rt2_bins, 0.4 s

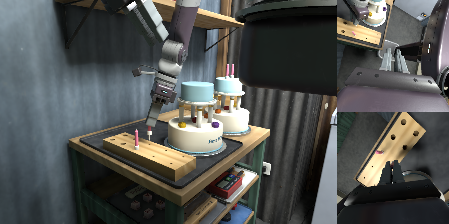R 487 -5 114, 20 25 -95, 77 -64 0, 9. L 319 141 355, -20 -57 -80, -95 -8 29, 14. Base. Camera -9 472 323, 64 -72 -25, -75 -67 2

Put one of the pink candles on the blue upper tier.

0 128 127 168 128 128 128 237 128 128 128 128 128 128 217 128 128 128
